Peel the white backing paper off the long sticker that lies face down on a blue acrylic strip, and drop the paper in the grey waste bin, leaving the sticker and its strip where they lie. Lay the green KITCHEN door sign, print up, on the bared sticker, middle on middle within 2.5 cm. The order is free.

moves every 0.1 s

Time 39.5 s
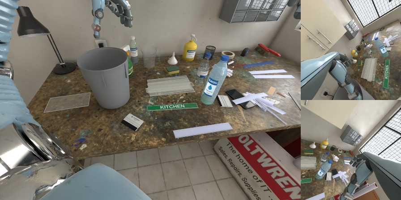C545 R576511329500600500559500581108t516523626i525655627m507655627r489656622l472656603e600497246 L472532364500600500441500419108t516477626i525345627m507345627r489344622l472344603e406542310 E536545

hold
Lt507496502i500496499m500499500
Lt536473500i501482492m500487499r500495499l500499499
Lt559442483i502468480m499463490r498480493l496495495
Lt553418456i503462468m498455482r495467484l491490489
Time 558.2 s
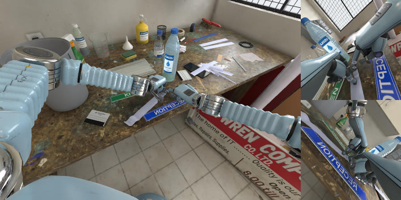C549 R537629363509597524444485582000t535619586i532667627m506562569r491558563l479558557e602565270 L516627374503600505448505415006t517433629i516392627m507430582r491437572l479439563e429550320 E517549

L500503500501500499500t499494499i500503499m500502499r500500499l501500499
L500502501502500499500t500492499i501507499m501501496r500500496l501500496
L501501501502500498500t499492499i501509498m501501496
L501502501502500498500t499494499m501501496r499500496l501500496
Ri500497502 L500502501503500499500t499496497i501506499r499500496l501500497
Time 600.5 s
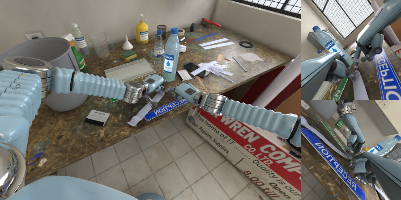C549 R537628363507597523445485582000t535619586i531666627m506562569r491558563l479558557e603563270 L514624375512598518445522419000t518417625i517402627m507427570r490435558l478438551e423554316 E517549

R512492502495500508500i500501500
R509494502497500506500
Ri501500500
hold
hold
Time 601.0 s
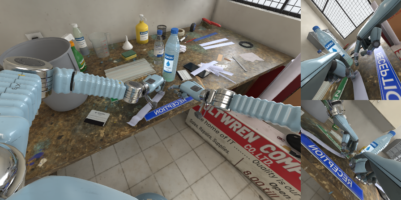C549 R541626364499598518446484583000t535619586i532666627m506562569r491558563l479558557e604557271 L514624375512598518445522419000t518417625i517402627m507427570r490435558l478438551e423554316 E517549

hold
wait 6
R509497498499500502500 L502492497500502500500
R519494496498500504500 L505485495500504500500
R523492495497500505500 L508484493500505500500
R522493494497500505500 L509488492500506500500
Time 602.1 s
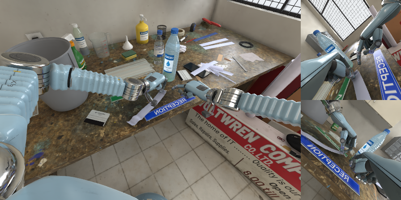C549 R546624363494599516447484583000t535619586i532666627m506562569r491558563l479558557e607551270 L516619373513598518441522422000t518417625i517402627m507427570r490435558l478438551e422551316 E517549

R521494493 L509493492500507500500
R520495491 L510496491500507500500
R520495490 L511498490500507500500
R520496489 L512500490500507500500
R520497489 L513501490500507500500
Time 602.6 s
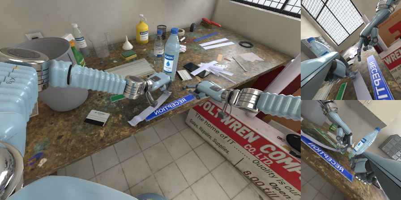C549 R558621358492599515447483583000t535619586i532666627m506562569r491558563l479558557e613543265 L522617368515598516432522430000t518417625i517402627m507427570r490435558l478438551e423549317 E517549

R519499489 L514501490500507499500
R520499489 L516500491500507499500
R520499490 L517500492500507500500
R521500493 L517499492500507500500
R522501495 L517499493500507500500e512495506
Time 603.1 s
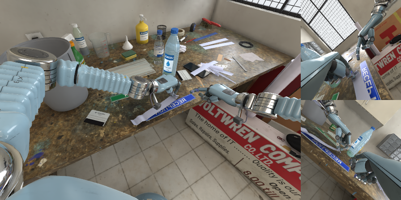C549 R569620353492599515447483583000t535619586i532666627m506562569r491558563l479558557e616539260 L531618363518598514423522440000t518417625i517402627m507427570r490435558l478438551e427550319 E517549

R522501496 L517500496500507500500
R521501497 L518499498500506500500
R519502497 L519500500500504500500
R516502499 L519500503500503500500
R512501499 L519502505
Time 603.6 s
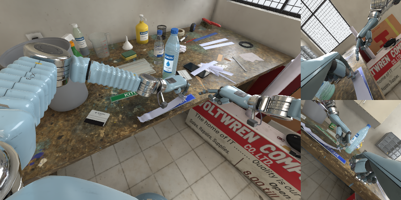C549 R580622351492599514447483583000t535619586i532666627m506562569r491558563l479558557e617536259 L541618363518598512417522448000t518417625i517402627m507427570r490435558l478438551e436549322 E517549

R508501500 L518502507500501500500
L515502507
R501500500 L512501506
L508500505
L506500503500501500500
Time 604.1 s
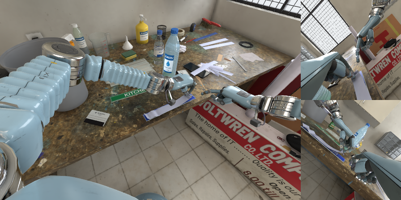C549 R582622351492599514447484583000t535619586i532666627m506562569r491558563l479558557e617536259 L549619366518598511417522449000t518417625i517402627m507427570r490435558l478438551e444550324 E517549

L503501501
hold
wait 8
L500499500
hold
hold
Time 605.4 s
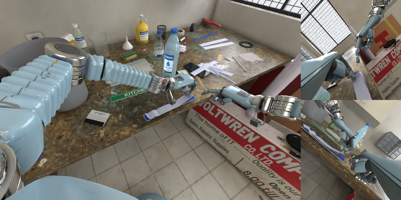C549 R582622351492599514447484583000t535619586i532666627m506562569r491558563l479558557e617536259 L550619367519598511416522449000t518417625i517402627m507427570r490435558l478438551e445550324 E517549

hold
hold
hold
hold
hold
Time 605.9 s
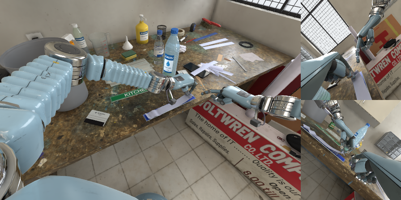C549 R582622351492599514447484583000t535619586i532666627m506562569r491558563l479558557e617536259 L550619367519598511416522450000t518417625i517402627m507427570r490435558l478438551e445550324 E517549

hold
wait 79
R491500500 L499506500
R483501501 L498511500
R481502501 L498512499
R484502501 L497510500
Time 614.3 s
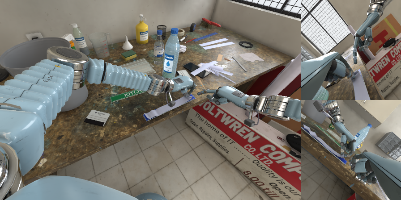C549 R577622351492599514447484583000t535619586i532666627m506562569r491558563l479558557e616537259 L549622367518598511416521450000t518417625i517402627m507427570r490435558l478438551e445553324 E517549

R488502500 L497508499
R491502499 L498505498
L498502499
hold
R500500500
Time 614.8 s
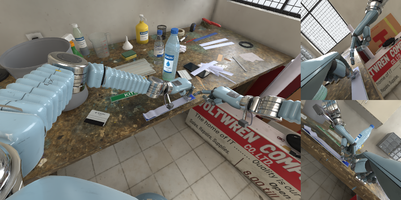C549 R573623352492599514447484583000t535619586i532666627m506562569r491558563l479558557e616539259 L548626366519598511416522450000t518417625i517402627m507427570r490435558l478438551e444555323 E517549

hold
R498500500
R494502499
R490504498
R490506498
R493506498
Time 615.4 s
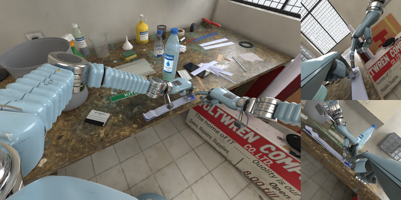C549 R569625351492599514447484583000t535619586i532666627m506562569r491558563l479558557e616542259 L548626366519598511416522450000t518417625i517402627m507427570r490435558l478438551e444555323 E517549

R496504499
hold
hold
hold
R499503499
R498505499
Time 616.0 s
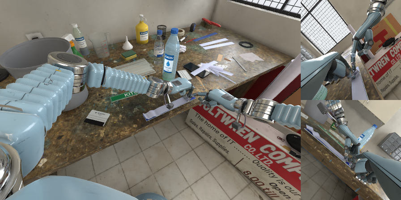C549 R568627351492599514447484583000t535619586i532666627m506562569r491558563l479558557e616544259 L548626366519598511416522450000t518417625i517402627m507427570r490435558l478438551e444555323 E517549

R498503499
hold
L500500499
hold
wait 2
R500500500
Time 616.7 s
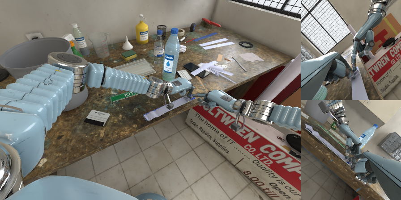C549 R568627351492599514447483583000t535619586i532666627m506562569r491558563l479558557e616545258 L548626366519598511416522449000t518417625i517402627m507427570r490435558l478438551e444556323 E517549

R500502500
R499504500
R499505500
R499505500
R499503500
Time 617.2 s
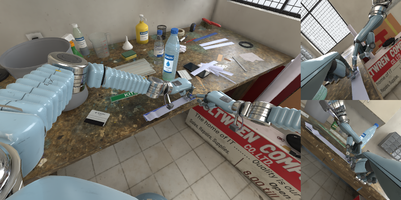C549 R568629351491599515447483583000t535619586i532667627m506562569r491558563l479558557e616547259 L548626366518598511416522450000t518417625i517402627m507427570r490435558l478438551e444556323 E517549

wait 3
R500501499
hold
L499498499
Ri500499501 L498497499
L498497499
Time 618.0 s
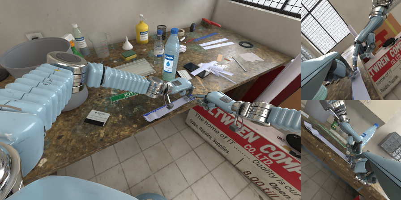C549 R567629351491599515447483583000t535619586i532668626m506562569r491558563l479558557e616548258 L548625366519598511416522450000t518417625i517402627m507427570r490435558l478438551e443555323 E517549

R500501500i499498501 L498497499
hold
Ri499497502
hold
Ri499497502
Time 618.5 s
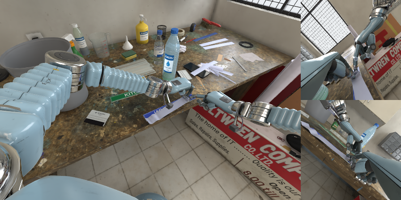C549 R567630351491599515447483583000t535619586i532668626m506562569r491558563l479558557e616547259 L547624366519598511416522450000t518417625i517402627m507427570r490435558l478438551e443555323 E517549

Ri499496502
hold
hold
L498499499
Ri500497502 L497498498
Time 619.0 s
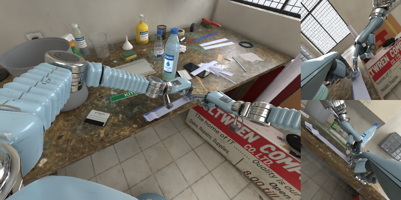C549 R567629351491599515447483583000t535619586i531667627m506562569r491558563l479558557e616548259 L547624366519598511416522450000t518417625i517402627m507427570r490435558l478438551e443554323 E517549

L496497497
L496497497
hold
hold
hold
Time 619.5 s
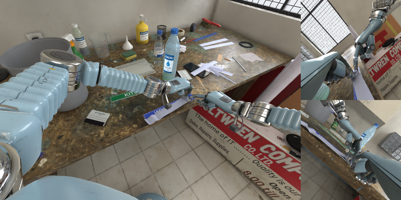C549 R567629351491598515447483583000t535619586i532667627m506562569r491558563l479558557e616548259 L546623365519598511416522449000t518417625i517402627m507427570r490435558l478438551e441554323 E517549

hold
hold
L497500501
L495500502
L493499502
L491499500
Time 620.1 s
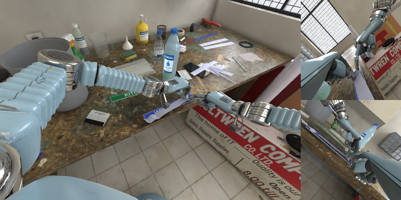C549 R567629351491598515447483583000t535619586i532667627m506562569r491558563l479558557e616548258 L544623365519598511416522450000t518417625i517402627m507427570r490435558l478438551e439553322 E517549

Ri500496502 L490500498
L489501497
L488501495
L487500495
L489499495
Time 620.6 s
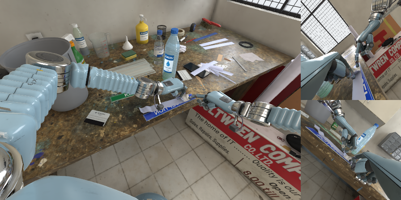C549 R567629351491598515447483583000t535619586i532666627m506562569r491558563l479558557e616548259 L537623363519598511416522450000t518417625i517402627m507427570r490435558l478438551e433554321 E517549

L492500496
Ri499498502 L496500497
hold
hold
hold
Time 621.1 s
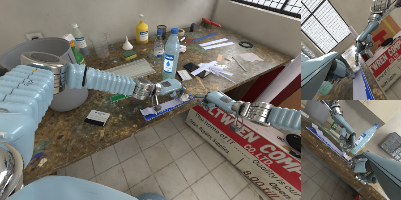C549 R567629351491598515447483583000t535619586i532667627m506562569r491558563l479558557e616548259 L536623362519598511416522450000t518417625i517402627m507427570r490435558l478438551e431554320 E517549

hold
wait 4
Ri500497501
hold
R500501500
R500498500 L501500500
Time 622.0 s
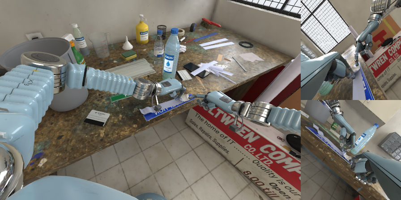C549 R567629351491599515447483583000t535619586i532666627m506562569r491558563l479558557e616548259 L536623362519598511416522450000t518417625i517402627m507427570r490435558l478438551e431553320 E517549

R501496500 L503500500
R504496499i499498501 L505500500e505499502
R506496499 L506500499e505499502
R506498499i500501500 L506500497e505500502
R506499499 L504500497e503500501
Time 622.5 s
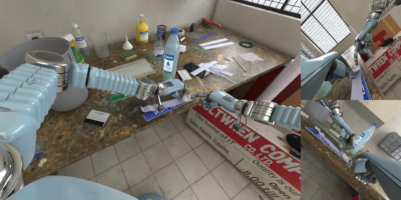C549 R570628351492599514447483583000t535619586i531665628m506562569r491558563l479558557e616545258 L538623362519598511416522449000t518417625i517402627m507427570r490435558l478438551e433553321 E517549

L502500498e501500500
R501499499i500501499 Le501500500
hold
R500500500
hold
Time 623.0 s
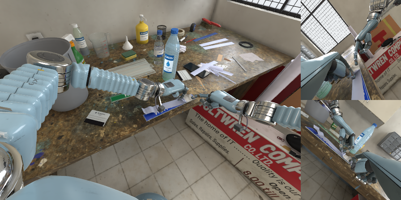C549 R571628350492599514447484583000t535619586i532667627m506562569r491558563l479558557e616544258 L539624361519598511416522450000t518417625i517402627m507427570r490435558l478438551e434553321 E517549

hold
hold
hold
hold
R498497502
R496494505
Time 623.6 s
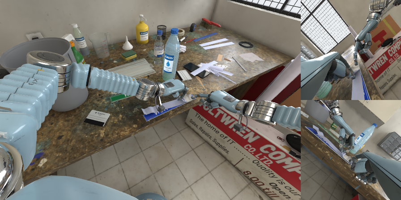C549 R570628351492599514447484583000t535619586i532667627m506562569r491558563l479558557e616544259 L539624361519598511416522450000t518417625i517402627m507427570r490435558l478438551e434553321 E517549

R495495506
R495498506
R497500504
hold
hold
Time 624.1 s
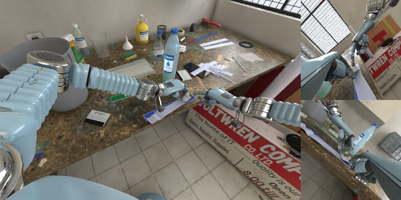C549 R569627353492599514447484583000t535619586i532667627m506562569r491558563l479558557e615544261 L539624361519598511416522449000t518417625i517402627m507427570r490435558l478438551e434553321 E517549

R503502496
R505505492
R505505493
R503504496
R502504498
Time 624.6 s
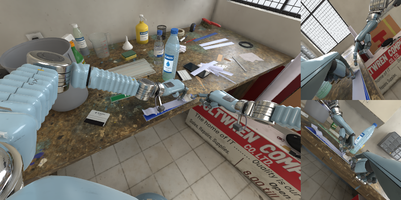C549 R570629351492599514447483583000t535619586i532667627m506562569r491558563l479558557e616545259 L539624361519598511416522450000t518417625i517402627m507427570r490435558l478438551e434553321 E517549

R501505498
hold
hold
hold
Ri500499501
L499499499
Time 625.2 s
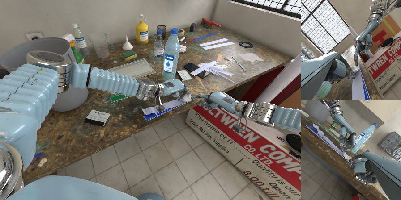C549 R571630350491599514447483583000t535619586i532668626m506562569r491558563l479558557e616546258 L539624361519598511416522450000t518417625i517402627m507427570r490435558l478438551e434554321 E517549

Ri499498502 L496499496
L492500493
L488500492
R500501500 L485500491
Ri500497502 L481499489
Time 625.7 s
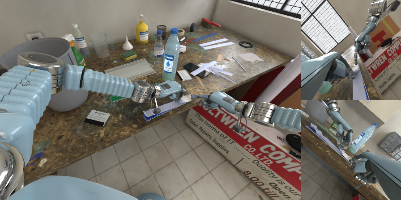C549 R571630350491599515447483583000t535619586i532668627m506562569r491558563l479558557e616546258 L535623359518598511416522449000t518417625i517402627m507427570r490435558l478438551e428554319 E517549

L478499487
L476499487
L474499486
L473500485
Ri499497501 L472500485500500500500
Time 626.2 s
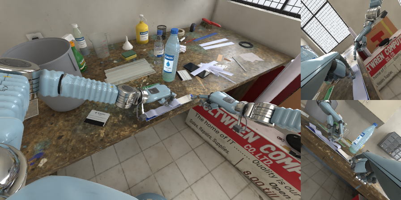C549 R571630350491598515447483583000t535619586i532668627m506562569r491558563l479558557e616546258 L521623350518598511417522449000t518417625i517402627m507427570r490435558l478438551e415553311 E517549

Ri499496501 L471499485e474495482
L470500485e475494481
L470500484e475494479
Ri499496502 L470500484e476495477
Ri499496503 L470500484e477495476
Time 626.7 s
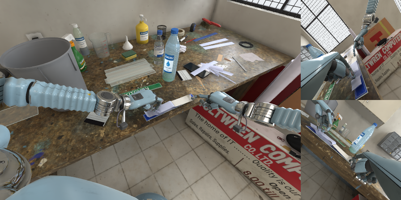C549 R571630350491599515447483583000t535619586i532666627m506562569r491558563l479558557e616546258 L504622342519598512417522449000t518417625i517402627m507427570r490435558l478438551e401550300 E517549

Ri499496503 L476501488e482496480
L488501494e491497490
R500502500i500498502
Ri500499501
hold
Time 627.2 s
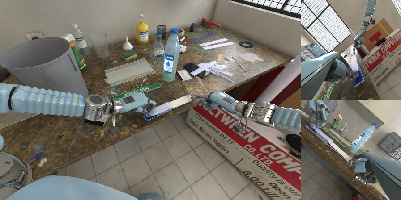C549 R571629350491598515447483583000t535619586i532667627m506562569r491558563l479558557e616546258 L498623339519598511417522449000t518417625i517402627m507427570r490435558l478438551e396549295 E517549

L499500499
L495500497
L490501495
L485502493
L481503491
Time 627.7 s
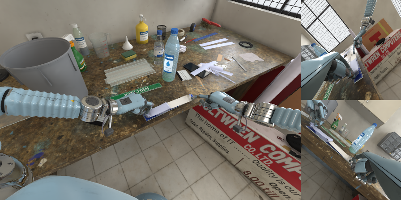C549 R571629350491598515447483583000t535619586i532667627m506562569r491558563l479558557e616546258 L494623337519598511417522449000t518417625i517402627m507427570r490435558l478438551e393549291 E517549

L479504490
L478504490
L479503490
L482502491
L490502495
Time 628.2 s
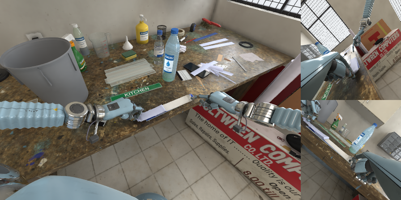C549 R571629350491598515447483583000t535619586i532667627m506562569r491558563l479558557e616546258 L483624331519598511416522449000t518417625i517402627m507427570r490435558l478438551e386549279 E517549

hold
L500500500
Ri499498501
hold
R501499500
